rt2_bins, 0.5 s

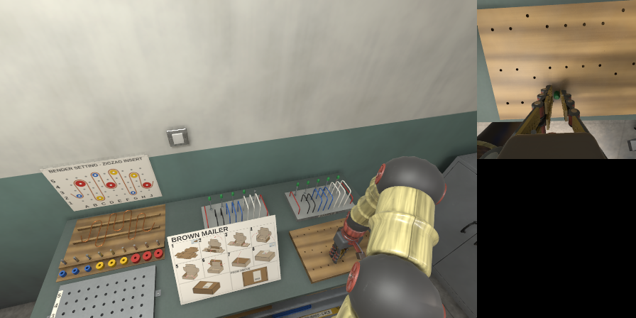R 393 -372 906, -1 0 -100, -1 -100 0, 18. Base. Camera 58 164 1898, 72 -19 -67, -25 -97 0

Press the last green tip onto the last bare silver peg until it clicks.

0 128 128 128 128 128 128 255 128 128 128
